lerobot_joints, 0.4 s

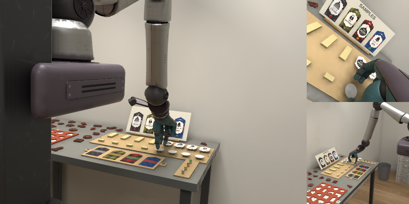R joints 11 68 6 97 -4 -23 -8, 592 -28 35, 2 0 -100, 100 1 2, 40, tips 15 20 124, 24 75 125, 6 74 126, -10 40 66, -21 39 59. Torso joints 833. Base. Camera -393 -373 348, 92 36 -15, 37 -93 6
{"j1.pos": 11.4, "j2.pos": 67.6, "j3.pos": 6.2, "j4.pos": 97.4, "j5.pos": -3.8, "j6.pos": -22.6, "j7.pos": -7.7, "grip.pos": 42, "thumb_x.pos": 14.8, "thumb_y.pos": 19.6, "thumb_z.pos": 124.5, "index_x.pos": 23.6, "index_y.pos": 74.6, "index_z.pos": 125.0, "middle_x.pos": 5.9, "middle_y.pos": 74.4, "middle_z.pos": 125.7, "ring_x.pos": -9.5, "ring_y.pos": 40.1, "ring_z.pos": 65.9, "little_x.pos": -21.1, "little_y.pos": 38.7, "little_z.pos": 59.2, "t1.pos": 832.8, "forward.pos": 0.0, "left.pos": 0.0, "turn_left.pos": 0.0}

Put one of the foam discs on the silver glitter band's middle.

{"j1.pos": 11.4, "j2.pos": 70.4, "j3.pos": 6.1, "j4.pos": 95.8, "j5.pos": -4.1, "j6.pos": -23.7, "j7.pos": -7.7, "grip.pos": 42, "thumb_x.pos": 15.0, "thumb_y.pos": 19.5, "thumb_z.pos": 124.8, "index_x.pos": 23.3, "index_y.pos": 74.5, "index_z.pos": 125.9, "middle_x.pos": 5.9, "middle_y.pos": 74.6, "middle_z.pos": 125.7, "ring_x.pos": -9.5, "ring_y.pos": 40.0, "ring_z.pos": 65.9, "little_x.pos": -20.7, "little_y.pos": 38.6, "little_z.pos": 59.1, "t1.pos": 832.8, "forward.pos": 0.0, "left.pos": 0.1, "turn_left.pos": 0.0}
